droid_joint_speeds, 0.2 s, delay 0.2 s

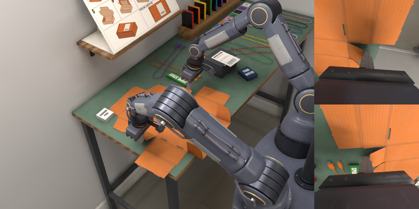R joints -8 43 -12 87 -11 41 4, 571 -205 39, 17 7 -98, -2 100 7, 0. L joints -2 44 6 88 -31 43 26, 566 157 39, 18 -7 -98, 0 100 -7, 0. Torso joints 512. Base. Camera -90 802 1054, 48 -56 -68, -80 -59 -8

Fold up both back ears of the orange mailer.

[0.06, -0.03, 0.24, -0.02, 0.23, 0.05, -0.09, 1.00, 0.05, 0.02, 0.22, -0.05, 0.24, 0.00, -0.12, 1.00, 0.000, 0.000, 0.000, 0.00]
